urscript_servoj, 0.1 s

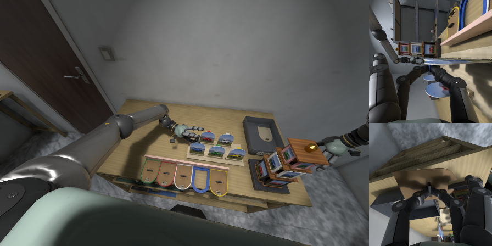R joints 88 52 -123 36 -67 41 -91, 552 -592 131, 4 25 -97, -99 16 0, 0, tips 0 -11 143, 23 77 146, 0 6 146, -23 77 145. L joints 60 19 -87 40 -72 70 -9, 510 14 132, -36 -92 -14, 5 13 -99, 0, tips 0 8 144, 23 -93 137, 0 -9 146, -23 -97 134. Torso joints 821. Base. Head 11 50. Camera 132 12 743, 63 13 -77, 19 -98 0
servoj([1.5446, 0.9079, -2.1484, 0.6342, -1.1761, 0.7101, -1.5869]) # right
rq_move(255) # right
set_thumb([0.000, -0.011, 0.143]) # right
set_index([0.023, 0.077, 0.146]) # right
set_middle([0.000, 0.006, 0.146]) # right
set_ring([-0.023, 0.077, 0.145]) # right
servoj([1.0515, 0.3267, -1.5214, 0.7044, -1.2620, 1.2139, -0.1503]) # left
rq_move(255) # left
set_thumb([0.000, 0.008, 0.144]) # left
set_index([0.023, -0.093, 0.137]) # left
set_middle([0.000, -0.009, 0.146]) # left
set_ring([-0.023, -0.097, 0.134]) # left
set_torso([0.821])
set_base([0.000, 0.000, 0.0000])
set_head([0.1962, 0.8724])

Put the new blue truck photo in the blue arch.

servoj([1.5461, 0.9089, -2.1477, 0.6360, -1.1772, 0.7086, -1.5868]) # right
set_thumb([0.000, 0.002, 0.137]) # right
set_index([0.023, 0.077, 0.145]) # right
set_middle([0.000, -0.016, 0.134]) # right
servoj([1.0393, 0.3853, -1.4469, 0.8131, -1.2358, 1.1462, -0.0743]) # left
set_thumb([0.000, 0.000, 0.141]) # left
set_index([0.023, -0.090, 0.138]) # left
set_middle([0.000, 0.002, 0.140]) # left
set_ring([-0.023, -0.091, 0.139]) # left
set_base([0.000, 0.000, 0.0005])
